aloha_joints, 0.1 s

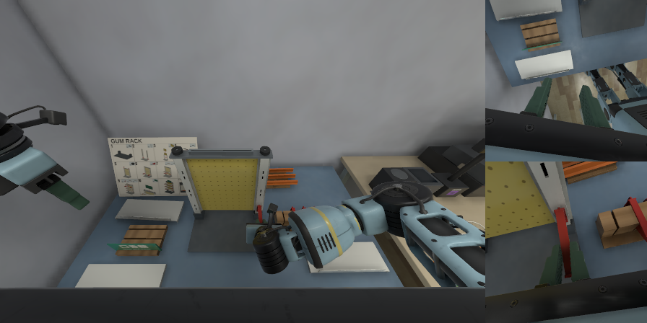R joints 79 22 -114 119 14 -89 112, 396 -68 136, 68 -1 -73, -1 -100 0, 13. L joints 110 80 -74 130 -71 103 -150, 305 341 433, 1 -8 -100, -40 -91 7, 43. Torso joints 500. Base. Head 0 43. Camera 120 0 709, 73 0 -69, 0 -100 0
[1.914, 1.395, -1.286, 2.277, -1.233, 1.793, -2.612, 0.39, 1.383, 0.391, -1.981, 2.069, 0.240, -1.557, 1.963, 0.12, 0.500, 0.000, 0.000, 0.000, -0.001, 0.758]

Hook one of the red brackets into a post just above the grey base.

[1.914, 1.395, -1.286, 2.277, -1.233, 1.793, -2.612, 0.39, 1.385, 0.392, -1.978, 2.066, 0.243, -1.552, 1.959, 0.00, 0.500, 0.000, 0.000, 0.000, -0.001, 0.759]
